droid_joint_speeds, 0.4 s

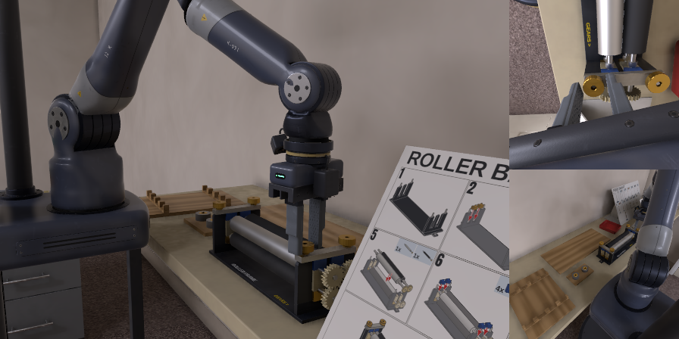R joints 63 46 77 0 58 -167, 287 -452 117, 0 1 -100, 97 24 0, 34. Torso joints 496. Base. Camera -94 -979 337, 48 86 -17, 87 -49 0

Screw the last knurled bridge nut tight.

[-0.01, -0.01, 0.01, -0.02, -0.02, 0.28, 0.83, 0.000, 0.000, 0.000, 0.000]
